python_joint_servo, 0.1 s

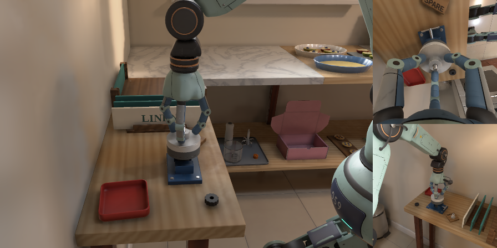R joints 6 13 101 1 55 -144, 453 -44 109, 0 0 -100, -74 67 0, 43, tips 0 -29 146, 25 15 146, -25 15 147. Torso joints 155. Base. Camera 501 572 456, -8 -88 -47, -100 8 1
arm.servo_j([0.097, 0.223, 1.762, 0.022, 0.959, -2.510])
arm.gripper.move(0.043)
arm.move_thumb(0.000, -0.029, 0.146)
arm.move_index(0.025, 0.015, 0.146)
arm.move_middle(-0.025, 0.015, 0.147)
torso.move(0.155)
base.move(0.000, 0.000, 0.000)

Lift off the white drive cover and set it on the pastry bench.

arm.servo_j([0.096, 0.222, 1.763, 0.021, 0.958, -2.509])
arm.gripper.move(0.041)
arm.move_thumb(0.000, -0.026, 0.146)
arm.move_index(0.023, 0.014, 0.146)
arm.move_middle(-0.023, 0.013, 0.147)
